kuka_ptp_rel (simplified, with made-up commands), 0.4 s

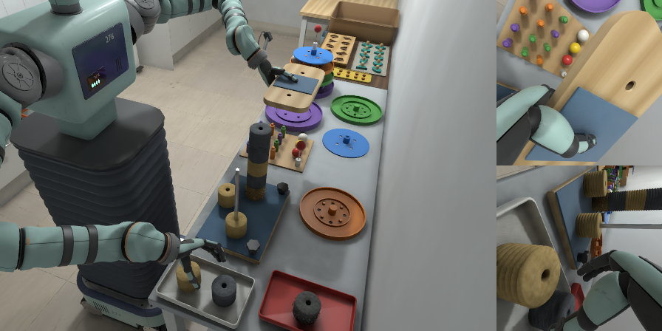R joints 38 72 -68 107 25 -17 2, 475 -270 69, 62 -16 -77, 26 97 0, 72, tips 13 -3 105, 17 81 105, 3 82 105. L joints 58 81 -61 128 51 -63 -91, 524 258 296, 99 -16 0, 0 0 100, 15, tips 12 -25 104, 18 -53 105, 4 -53 105. Torso joints 316. Base. Camera 672 -655 787, -21 71 -67, 95 32 4

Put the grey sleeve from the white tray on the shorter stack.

R: PTP_REL {A1 4.15, A2 -4.74, A3 -4.88, A4 -10.58, A5 0.52, A6 6.05, A7 -3.53}
R: GRIP(67.4)
R: SET_thumb({thumb_x -0.1, thumb_y 4.0, thumb_z 0.0})
R: SET_index({index_x 1.0, index_y -4.2, index_z 0.0})
R: SET_middle({middle_x -0.4, middle_y -4.4, middle_z 0.2})
L: PTP_REL {A1 -0.03, A2 0.09, A3 0.03, A4 0.16, A5 -0.04, A6 -0.05, A7 0.10}
L: GRIP(0.1)
